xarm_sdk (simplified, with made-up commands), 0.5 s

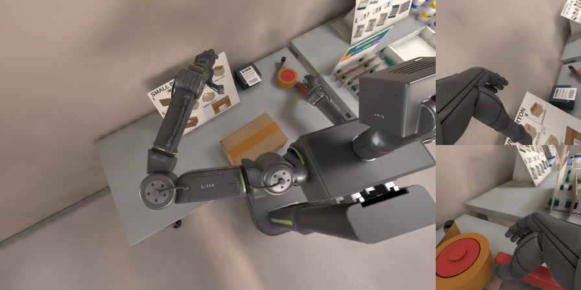R 554 -228 65, 67 26 -69, 38 -92 2, 50, tips 12 8 104, 17 71 106, 3 71 105, -10 71 103, -23 73 92. L 477 269 461, 30 -17 -94, -81 47 -34, 81, tips 13 10 103, 18 -89 104, 4 -89 105, -11 -90 102, -24 -88 86. Base. Camera 0 348 1061, 33 -2 -95, -29 -95 -8
right.set_servo_cartesian([553.9, -227.6, 64.8, 178.6, -46.2, 23.5])
right.set_gripper_position(529)
right.move_thumb(12.2, 8.0, 104.2)
right.move_index(17.4, 70.7, 105.5)
right.move_middle(3.4, 70.8, 105.0)
right.move_ring(-10.1, 70.9, 102.6)
right.move_little(-23.4, 73.1, 91.8)
left.set_servo_cartesian([477.2, 269.2, 460.6, -159.9, 0.0, -119.8])
left.set_gripper_position(850)
left.move_thumb(12.7, 10.1, 103.4)
left.move_index(17.8, -88.9, 104.2)
left.move_middle(3.7, -89.5, 105.3)
left.move_ring(-10.7, -90.1, 102.4)
left.move_little(-23.7, -87.8, 85.8)
base.move(0.0, 0.0, 0.0)

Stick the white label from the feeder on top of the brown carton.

right.set_servo_cartesian([543.1, -228.8, 131.8, 179.8, -44.4, 20.7])
right.set_gripper_position(713)
right.move_thumb(12.3, -0.9, 104.1)
right.move_index(17.3, 79.3, 105.4)
right.move_middle(3.4, 79.6, 105.0)
right.move_ring(-10.1, 79.7, 102.5)
right.move_little(-23.4, 79.8, 90.0)
left.set_servo_cartesian([476.9, 269.2, 460.7, -159.9, 0.1, -119.8])
left.move_thumb(12.7, 10.4, 103.5)
left.move_index(17.7, -88.3, 104.3)
left.move_middle(3.7, -89.6, 105.3)
left.move_ring(-10.6, -90.1, 102.5)
left.move_little(-23.6, -87.6, 85.6)
base.move(0.1, -0.1, 0.0)
